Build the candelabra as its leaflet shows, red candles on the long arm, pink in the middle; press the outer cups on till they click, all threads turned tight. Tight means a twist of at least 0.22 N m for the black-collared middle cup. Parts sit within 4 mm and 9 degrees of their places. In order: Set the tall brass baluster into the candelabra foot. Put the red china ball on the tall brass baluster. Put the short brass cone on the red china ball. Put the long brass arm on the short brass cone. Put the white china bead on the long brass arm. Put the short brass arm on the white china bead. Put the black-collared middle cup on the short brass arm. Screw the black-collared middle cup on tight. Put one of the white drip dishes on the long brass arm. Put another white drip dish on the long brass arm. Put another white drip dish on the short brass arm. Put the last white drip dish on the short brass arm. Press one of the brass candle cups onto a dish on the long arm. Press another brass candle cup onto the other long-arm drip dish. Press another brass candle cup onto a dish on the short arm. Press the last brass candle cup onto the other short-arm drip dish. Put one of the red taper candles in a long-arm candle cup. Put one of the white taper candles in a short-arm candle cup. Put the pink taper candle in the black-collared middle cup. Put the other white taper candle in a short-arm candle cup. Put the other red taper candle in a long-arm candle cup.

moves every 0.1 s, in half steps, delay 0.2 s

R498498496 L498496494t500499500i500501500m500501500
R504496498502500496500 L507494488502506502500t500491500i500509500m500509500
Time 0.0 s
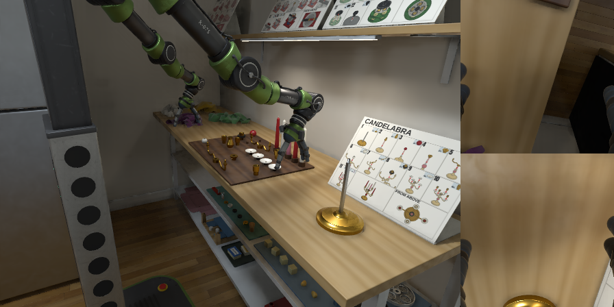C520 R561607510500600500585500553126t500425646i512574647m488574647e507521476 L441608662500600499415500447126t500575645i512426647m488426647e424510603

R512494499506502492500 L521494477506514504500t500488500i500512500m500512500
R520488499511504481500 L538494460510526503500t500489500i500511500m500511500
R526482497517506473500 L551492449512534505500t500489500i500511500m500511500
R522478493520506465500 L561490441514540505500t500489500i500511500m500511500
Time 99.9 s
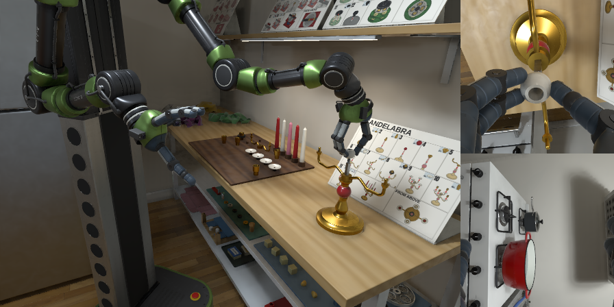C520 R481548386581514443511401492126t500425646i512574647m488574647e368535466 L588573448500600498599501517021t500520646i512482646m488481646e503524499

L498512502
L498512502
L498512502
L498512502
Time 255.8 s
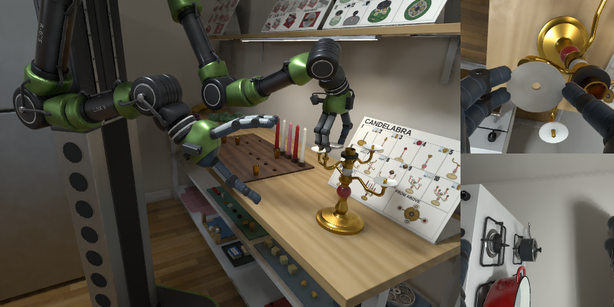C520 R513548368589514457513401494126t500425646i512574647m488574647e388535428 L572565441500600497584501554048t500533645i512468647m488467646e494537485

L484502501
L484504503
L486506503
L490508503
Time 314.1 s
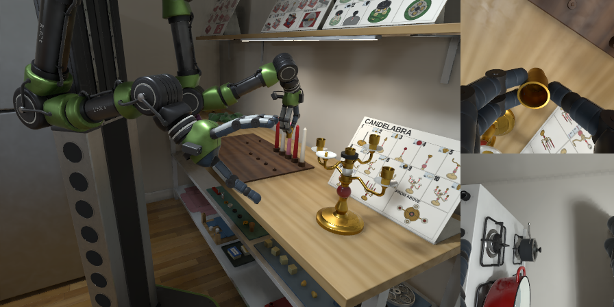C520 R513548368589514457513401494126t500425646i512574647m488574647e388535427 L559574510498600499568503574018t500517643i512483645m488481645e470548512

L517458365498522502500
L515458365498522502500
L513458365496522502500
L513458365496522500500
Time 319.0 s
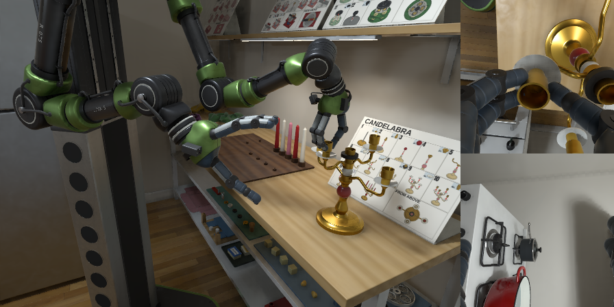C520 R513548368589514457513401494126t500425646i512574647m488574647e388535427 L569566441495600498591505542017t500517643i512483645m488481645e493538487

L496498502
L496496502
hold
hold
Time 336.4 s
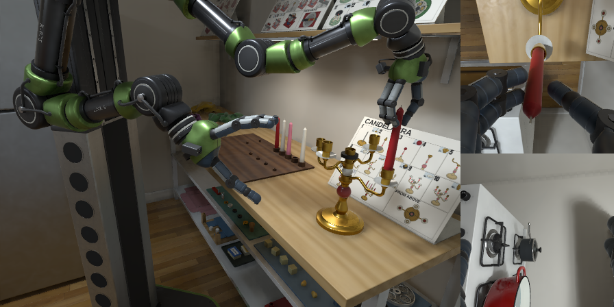C520 R513548368589514457513401494126t500425646i512574647m488574647e388535428 L600542418497600497595504529019t500519646i512482646m488482646e520510466

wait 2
L498484502
L496462504
L496436504
L496418506t500501500
L494436532500498500500t500506500i500494500m500494500
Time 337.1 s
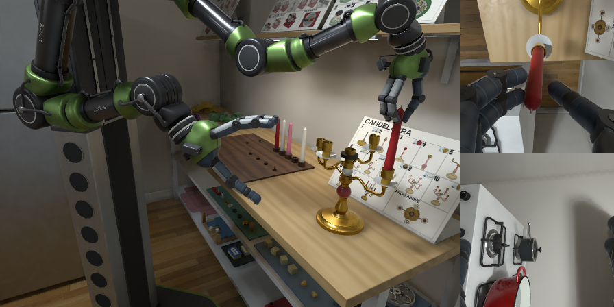C520 R513548368589514457513401494126t500425646i512574647m488574647e388535428 L600537418497600496595504530019t500519646i512482646m488482646e520508466

L490474575500494500500
L486518611502490500500
L483538629502490500500
L483546633502490500500
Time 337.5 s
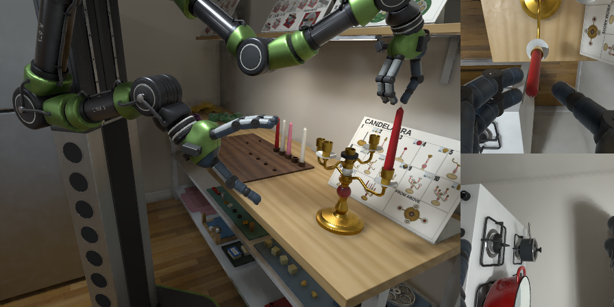C520 R513548367589514457513401494126t500425646i512574647m488574647e388535428 L599531427498600496595503532030t500524646i512477647m488477646e520512470

L481546633502490500500
L481548631502488500500
L481546631502488500500
L483548631502490500500
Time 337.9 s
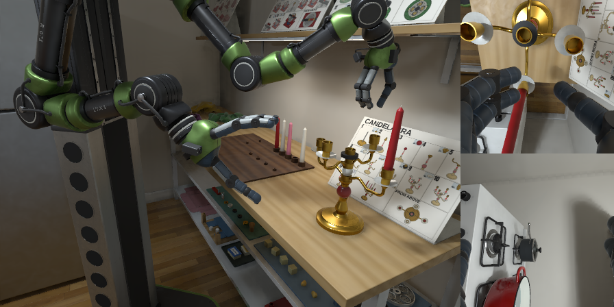C520 R513548368589514457513401494126t500425646i512574647m488574647e388535428 L597539450498600497592503538031t500525646i512476647m488476646e515524482

L483546631502490500500
L481548631502490500500
L481546631502488500500
L481548629502490500500
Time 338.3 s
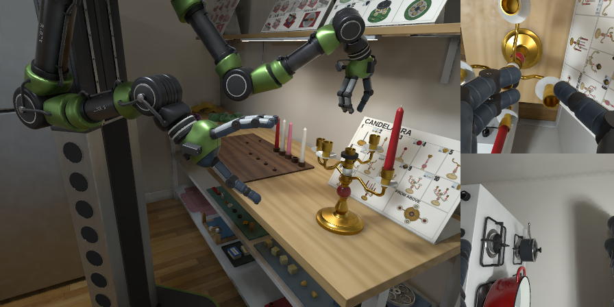C520 R513548368589514457513401494126t500425646i512574647m488574647e388535428 L594547472499600497590502544031t500525646i512476647m488476646e508533494

L483546629502490500500
L483548629502490500500
L483546629502488498500
L481548629502488498500
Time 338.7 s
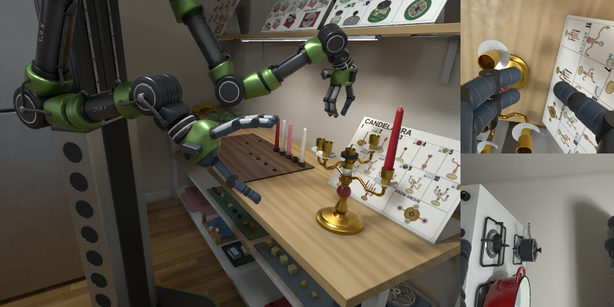C520 R513548368589514457513401494126t500425646i512574647m488574647e388535428 L591555494499600498587502549031t500525646i512476647m488476646e501538504

L481546629502488498500
L481546629502490500500
L481546629502490500500
L481548629502490500500
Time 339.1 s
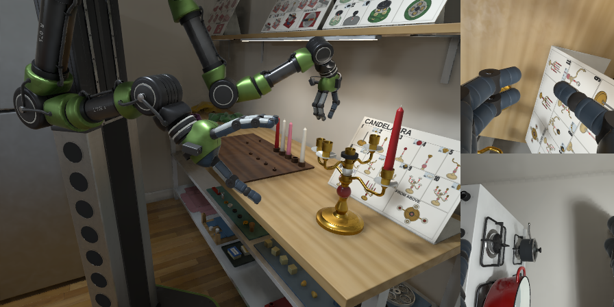C520 R513548368589514457513401494126t500425646i512574647m488574647e388535428 L589564517500600498583501555031t500525646i512476647m488476646e495542512

L483548629502490498500
L483546627502490498500
L483544625502488498500
L484540611502490500500
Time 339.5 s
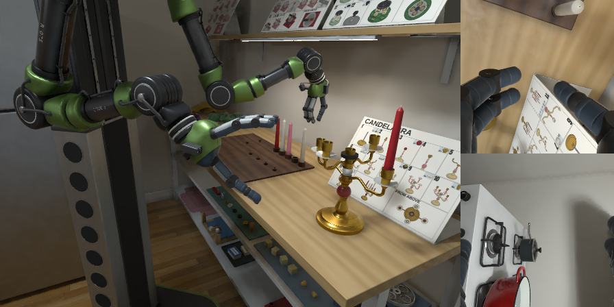C520 R513548368589514457513401494126t500425646i512574647m488574647e388535428 L586572539500600499580501560031t500525646i512476647m488476646e491543518

L485532591502492500500
L489520561
L494510532
hold
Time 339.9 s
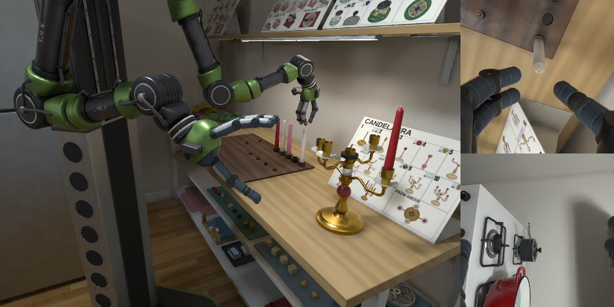C520 R513548368589514457513401494126t500425646i512574647m488574647e388535427 L584578555500600499577501564031t500525646i512476647m488476646e490543522

hold
hold
L496498498
hold
L496506494
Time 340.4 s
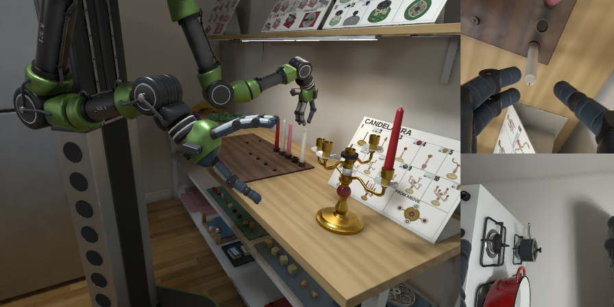C520 R513548368589514457513401494126t500425646i512574647m488574647e388535427 L584579557500600500577500564031t500525646i512476647m488476646e490543522

L495516488502498500500
L495530486
L495538488
L498542492500500498500
L498542496t500498500i500501500m500501500
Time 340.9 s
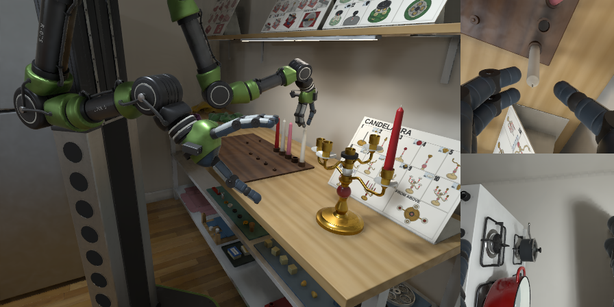C520 R513548368589514457513401494126t500425646i512574647m488574647e388535427 L584582556500600500576500564031t500525646i512476647m488476646e488544521

L498542500t500494500i500505500m500505500
L498540500
L496530500t500494500i500505500m500505500
Lt500494500i500505500m500505500
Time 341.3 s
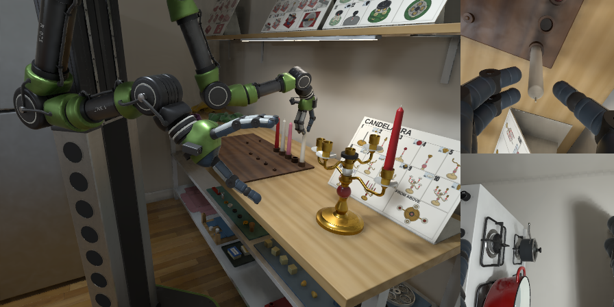C520 R513548368589514457513401494126t500425646i512574647m488574647e388535427 L584590555500600500576500564026t500522646i512479647m488478646e487544521

Lt500494500i500505500m500505500
L498500500t500494500i500505500m500505500
Lt500494500i500505500m500505500
Lt500494500i500505500m500505500
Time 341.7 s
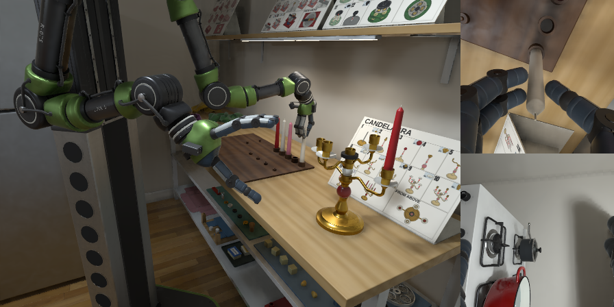C520 R513548368589514457513401494126t500425646i512574647m488574647e388535427 L584593555500600500576499564013t500515646i512484647m488484647e487544521

Lt500499499i500505500m500500499
Li500505500m500500499
Li500506500
Li500506500
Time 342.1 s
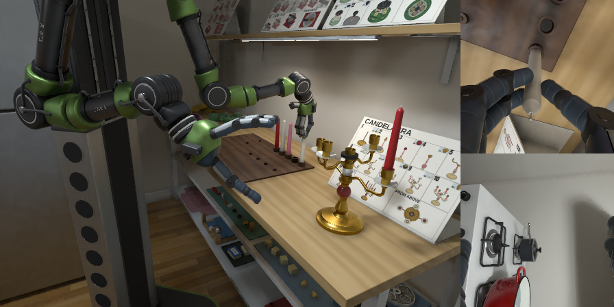C520 R513548368589514457513401494126t500425646i512574647m488574647e388535427 L584593555500600500576499564008t500512646i512489647m488485647e487544521

Lt500497499i500502499m500501500
Lt500493498i500504498m500504499
L496492498t500490496i500506496m500506498
L496482498t500490496i500508496m500507497
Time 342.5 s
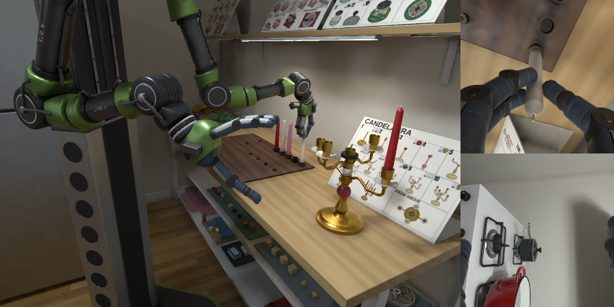C520 R513548368589514457513401494126t500425646i512574647m488574647e388535427 L584593555500600500576499564007t500513646i512492647m488485646e487544521

L498472498t500494497i500506497m500506498
L498466500i500504499
L498466500i500503499
L498466500t500494498
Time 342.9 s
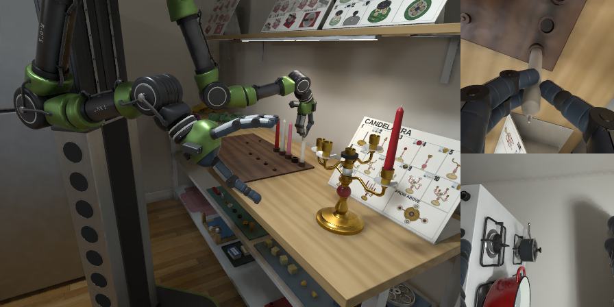C520 R513548368589514457513401494126t500425646i512574647m488574647e388535427 L584590555501600500576499564004t500510645i512493646m488485646e487544521

L498472500
hold
hold
hold
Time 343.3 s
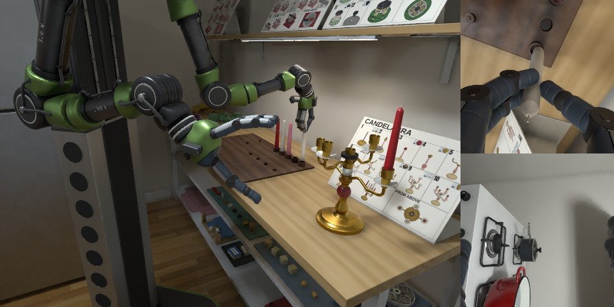C520 R513548368589514457513401494126t500425646i512574647m488574647e388535427 L584586555501600500576499564004t500510645i512493646m488485646e487544521

hold
hold
hold
L496498496i500502499m500507498
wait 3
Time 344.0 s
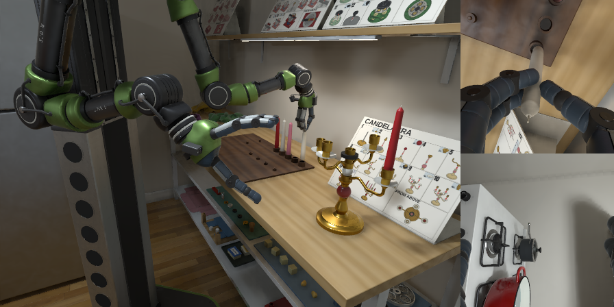C520 R513548368589514457513401494126t500425646i512574647m488574647e388535427 L583585555500600500576499564004t500510645i512493646m488485647e487544521

L496478496
L489456491
L472434469500502500500
L451424446500504500500
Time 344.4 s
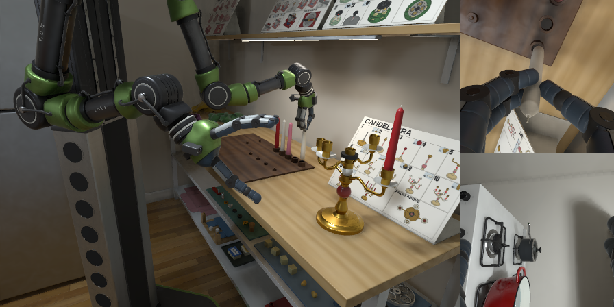C520 R513548368589514457513401494126t500425646i512574647m488574647e388535427 L583582554501600500576499564004t500510645i512493646m488485647e487544521

L432424423498506502500
L421428410498508502500i500503499m500509496
L415432404498508502500t500493497i500504499
L415434402498508502500t500492497m500510496
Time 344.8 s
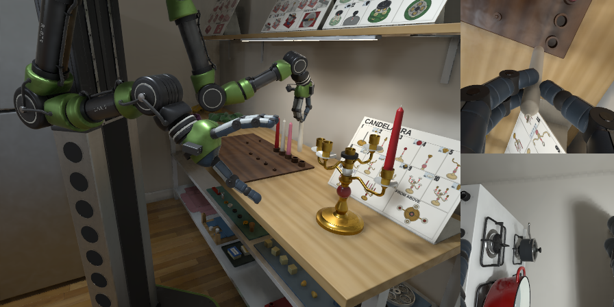C520 R513548368589514457513401494126t500425646i512574647m488574647e388535427 L574570543500600500578500562004t500510645i512493646m488485646e480546517

L419434400498508502500
L427432398496510502500
L440430391496510502500
L458428386496510502500
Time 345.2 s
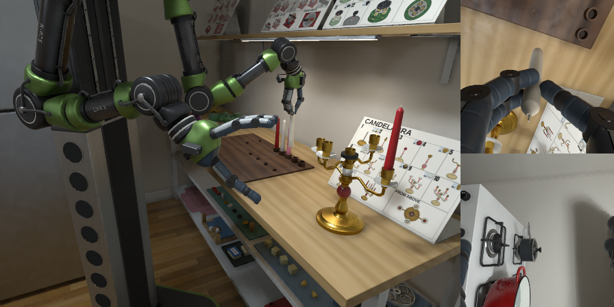C520 R513548368589514457513401494126t500425646i512574647m488574647e388535427 L560559526500600500581500558003t500510645i512493646m488486646e472547514

L484426383498510502500
L508426381498510502500
L536430384498508502500
L558434389496508504500
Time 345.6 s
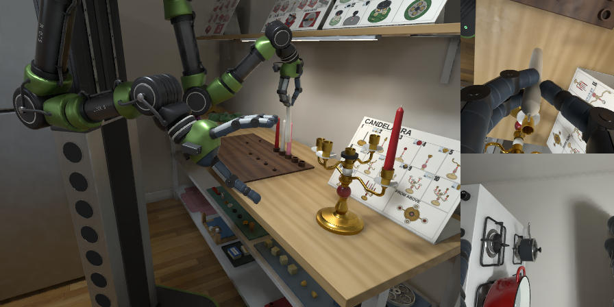C520 R513548368589514457512401494126t500425646i512574647m488574647e388535427 L556546507500600499585501553003t500510645i512493646m488486646e477547510

L577440398496508502500
L589444407t500495498i500501499m500508497
L596446413498506500500
L600446415498506500500t500493497i500502499m500509497
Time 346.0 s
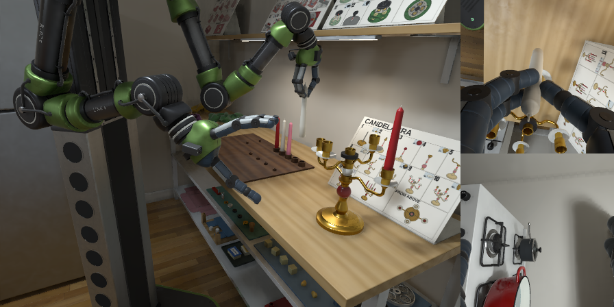C520 R513548368589514457513401494126t500425646i512574647m488574647e388535427 L568536489498600498587503549003t500510645i512493646m488486646e495541502

L600448415498508500500i500503499
L602450417t500491496i500504499m500510496
L602450417498506500500
L602450417498506498500
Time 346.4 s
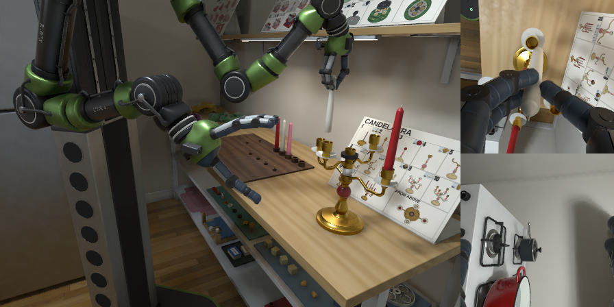C520 R513548368589514457513401494126t500425646i512574647m488574647e388535428 L585528474497600497589504546003t500510645i512493646m488486646e512529492

L600452419498506498500t500492497
L592462423498506498500
L569490442
L542518466
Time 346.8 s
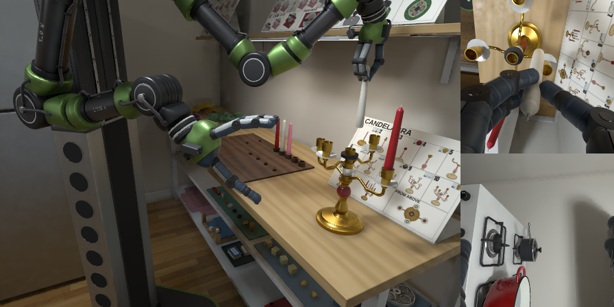C520 R513548368589514457513401494126t500425646i512574647m488574647e388535428 L603520460496600497590505543003t500510645i512493646m488486646e526515483

L517526485498502498500
hold
L498506502t500495498i500501499m500508497
hold
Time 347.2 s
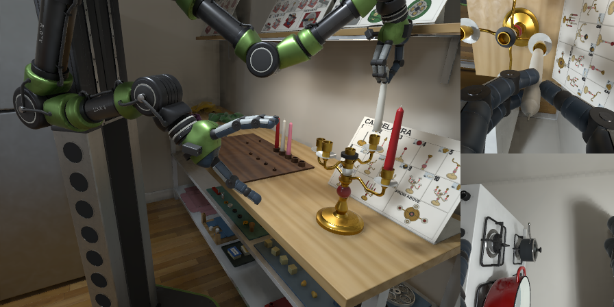C520 R513548368589514457513401494126t500425646i512574647m488574647e388535428 L608523455496600497591505542003t500510645i512493647m488486646e528511482

hold
hold
hold
hold
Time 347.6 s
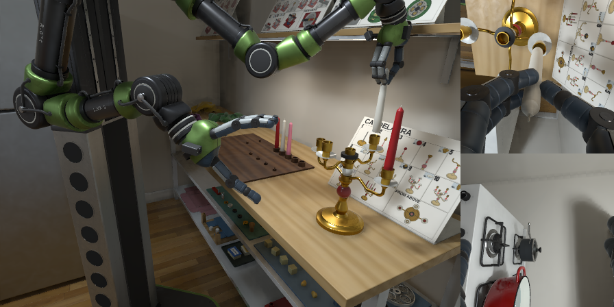C520 R513548368589514457513401494126t500425646i512574647m488574647e388535428 L608523455497600496591504542004t500510645i512493646m488486646e527512482

L498498502
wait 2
L498500502
L498506504502500500500
L498510504
L496512504504500498500
L496512502
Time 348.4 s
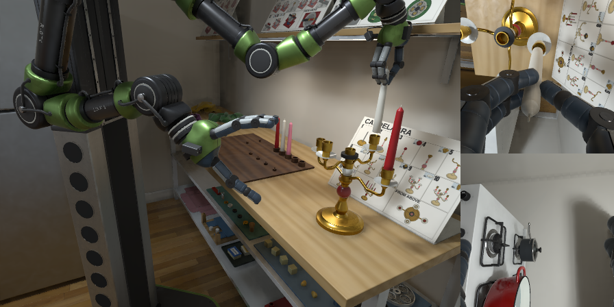C520 R513548368589514457513401494126t500425646i512574647m488574647e388535428 L608524456497600497591504542004t500510645i512493646m488486646e527512482

L496512500
L498514500
L498514500
L498514502
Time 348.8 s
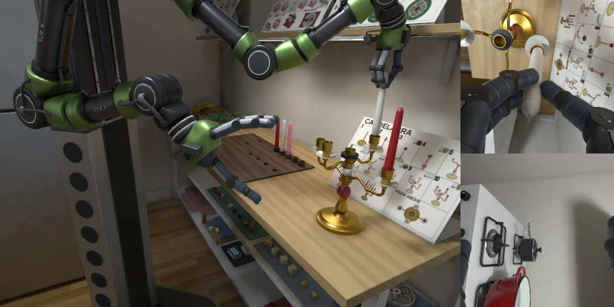C520 R513548368589514457513401494126t500425646i512574647m488574647e388535428 L608526456498600498591503542004t500510645i512493646m488486646e526513482

L498512502
L498512502
L498512502
L496512500
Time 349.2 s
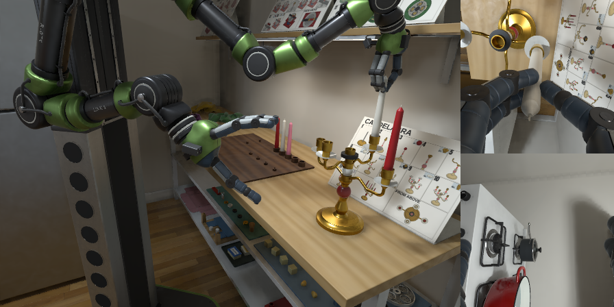C520 R513548368589514457513401494126t500425646i512574647m488574647e388535428 L608529456498600498591503542004t500510645i512493646m488486646e525514482

L496512500
L496514500
L498512502
hold
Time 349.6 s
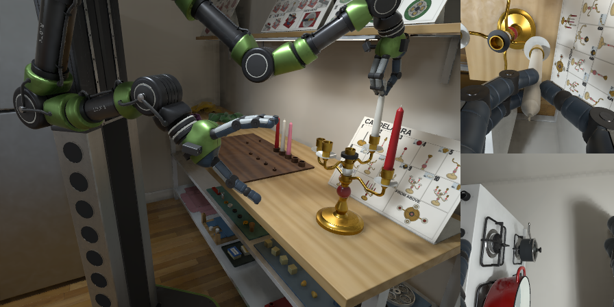C520 R513548368589514457513401494126t500425646i512574647m488574647e388535428 L608531456498600498591503542004t500510645i512493646m488486646e524516483

L498502502
Lt500493498i500502500m500509497
Lt500492497
Lt500491496i500503499m500510496
L498498502
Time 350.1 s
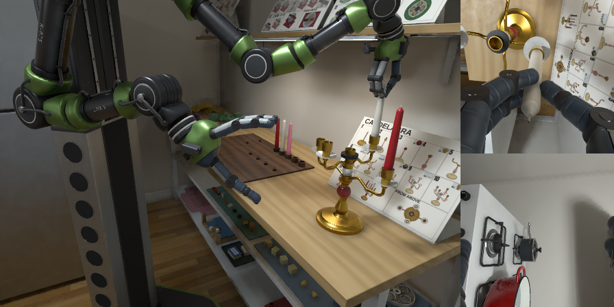C520 R513548368589514457513401494126t500425646i512574647m488574647e388535428 L608532456498600498591503542003t500510645i512493646m488486646e524516483

Lm500511496
Lt500492497
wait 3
Lt500494497i500502499m500508497
L498500500t500498499i500501500m500502499
Lt500501500i500499500m500499500
Lt500502500i500497500m500498500
Lt500503500i500496500m500497500
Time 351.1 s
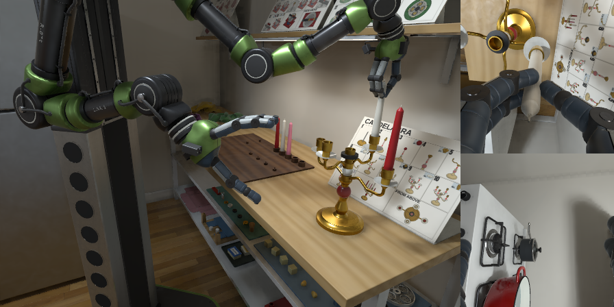C520 R513548368589514457513401494126t500425646i512574647m488574647e388535428 L609532456498600498591503542005t500511645i512493646m488485646e524516483

Lt500505500i500494500m500496500
Lt500507500i500488500m500493500
Lt500506500i500491500m500495500
Li500494500m500499500
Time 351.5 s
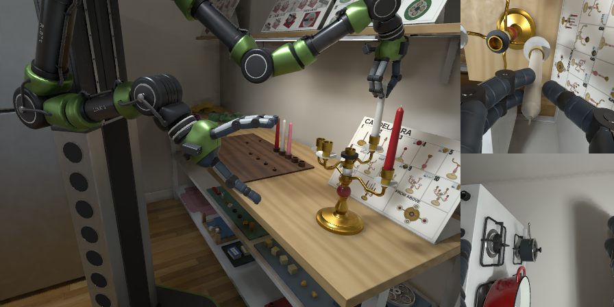C520 R513548368589514457513401494126t500425646i512574647m488574647e388535428 L609532456498600498591503542015t500516645i512487646m488480646e524516483

Lm500503500
hold
hold
hold
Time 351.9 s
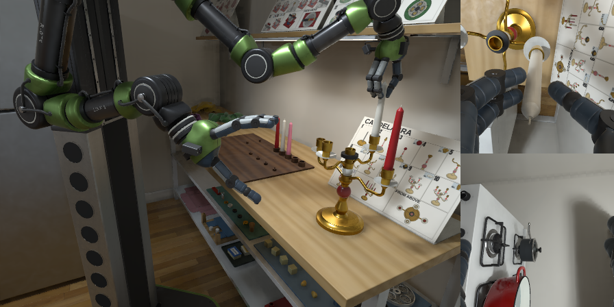C520 R513548368589514457513401494126t500425646i512574647m488574647e388535428 L609532456498600498591503542022t500519645i512481646m488480646e524516483

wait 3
L496494502
L496474502
L498450502
L498426504500498500500
L495426512t500505500i500495500m500495500
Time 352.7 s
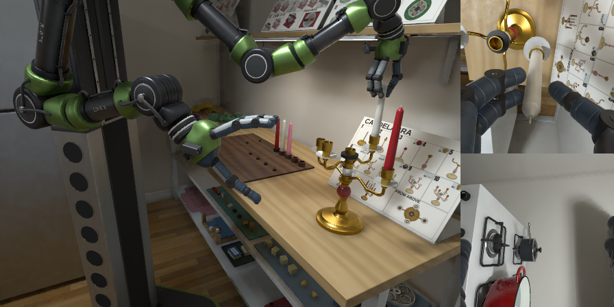C520 R513548368589514457513401494126t500425646i512574647m488574647e388535428 L608530456498600498591503542021t500519645i512481646m488481646e525515482

L486474541500494500500
L478532569500492500500i500496500m500496500
L471576592500488500500
L469590600500488500500
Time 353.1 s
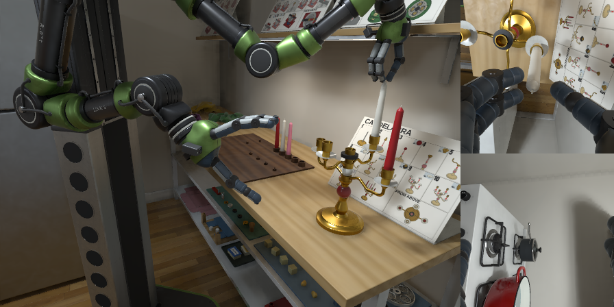C520 R513548368589514457513401494126t500425646i512574647m488574647e388535428 L607522459498600498590503544029t500523645i512477646m488477646e526514484

L467594602502488500500
L467594600502488500500
L469596598502488500500
L469594598500488500500
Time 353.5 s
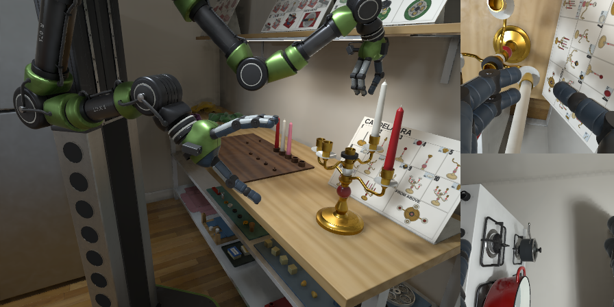C520 R513548368589514457513401494126t500425646i512574647m488574647e388535428 L603537476498600498587502550031t500524645i512476646m488477646e517527494

L467592600500488500500
L465588604502488500500
L466582608502488500500
L464576610502486500500
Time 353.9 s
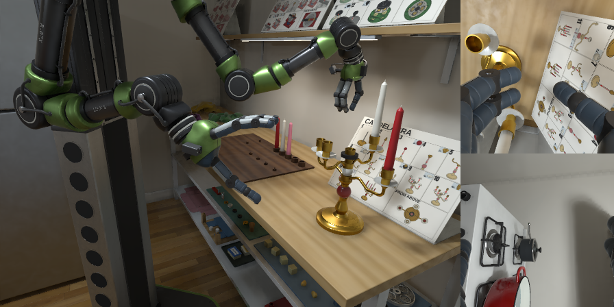C520 R513548368589514457513401494126t500425646i512574647m488574647e388535428 L598553493498600498583503556031t500524645i512476646m488477646e507535503

L464570614500486498500
L462564618502486498500
L460556622502484498500
L460550624502484500500
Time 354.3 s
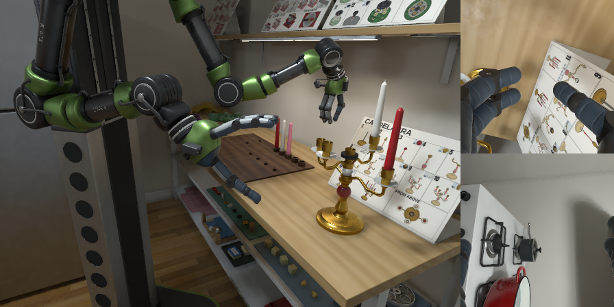C520 R513548368589514457513401494126t500425646i512574647m488574647e388535428 L592566512499600498578502562031t500524645i512476646m488477646e497541511

L461542626502484500500
L459534628502484500500
L459524632502484500500
L459518632502484498500
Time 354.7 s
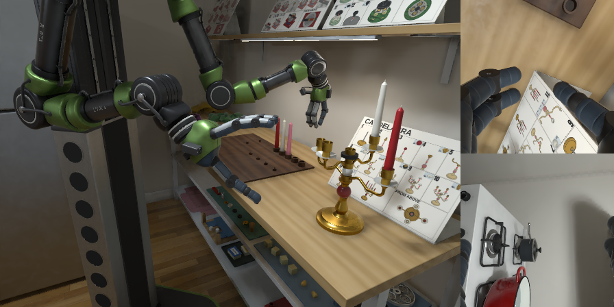C520 R513548368589514457513401494126t500425646i512574647m488574647e388535428 L586575533499600499572502569031t500524645i512476646m488477646e490543516

L459510632502484498500
L457506632502484500500
L459500630502484500500
L460498622502484500500
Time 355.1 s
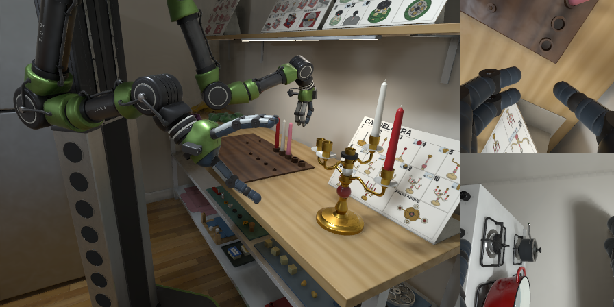C520 R513548368589514457513401494126t500425646i512574647m488574647e388535427 L579578556500600499565501576031t500524645i512476646m488477646e487544522

L467498600502488500500
L476498573502490500500
L484498541
L491498518
